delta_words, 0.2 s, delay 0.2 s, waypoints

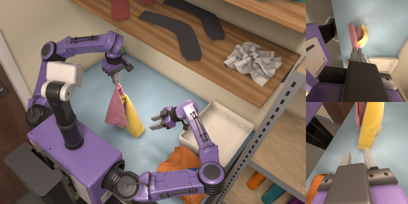R 45 1032 739, -73 68 12, 13 -4 99, 41. L -130 835 823, 0 100 0, 77 0 64, 3. Base. Camera 1189, 3 76 65, 100 -4 0

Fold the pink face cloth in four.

R left 42 up 4 near 29 tipaway 1 cw 15 tipleft 10 close 4 L left 16 up 6 near 10 ccw 2 close 3 B500500500
